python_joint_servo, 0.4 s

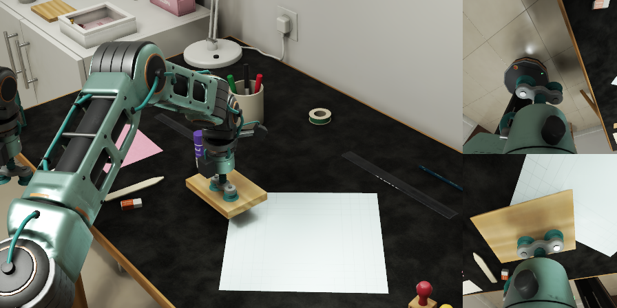R joints 117 9 -14 70 -12 -46 39, 648 -392 57, 0 0 -100, -71 -71 0, 0. L joints 134 -5 61 96 51 -40 14, 456 -51 205, 0 0 -100, 0 -100 0, 40. Torso joints 571. Camera -603 -645 970, 83 15 -54, 15 -99 -6
right.servo_j([2.041, 0.163, -0.241, 1.227, -0.202, -0.799, 0.677])
right.gripper.move(0.000)
left.servo_j([2.344, -0.094, 1.064, 1.680, 0.894, -0.706, 0.250])
left.gripper.move(0.040)
torso.move(0.571)

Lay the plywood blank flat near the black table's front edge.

right.servo_j([2.204, 0.032, -0.198, 1.627, -0.169, -0.582, 0.734])
left.servo_j([2.345, -0.093, 1.065, 1.682, 0.893, -0.704, 0.251])
